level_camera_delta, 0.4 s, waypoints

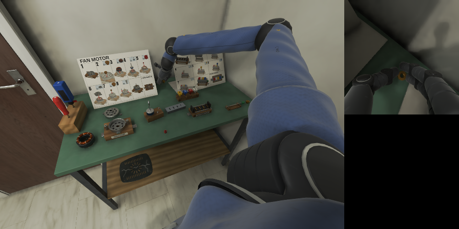R -73 525 938, -18 78 60, 62 -38 69, 7, tips 0 -17 176, 15 4 177, -15 20 178. Base. Camera 570, 0 69 73, 100 0 0

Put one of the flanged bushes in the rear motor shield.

R503487417496481484493t500503499i500500500m500495498
